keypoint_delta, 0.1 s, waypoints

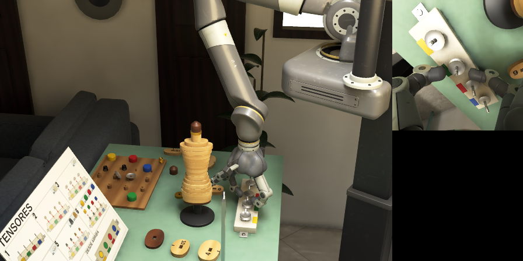R 139 931 1379, 0 100 -1, -68 0 73, 36, tips 0 -31 158, 30 124 157, 0 28 160, -30 123 159. Base. Camera 981, -1 45 89, 100 1 0

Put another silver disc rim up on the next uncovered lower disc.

R509471517497501505503500498t500500500i500500499m500500500r500503497 B499500500
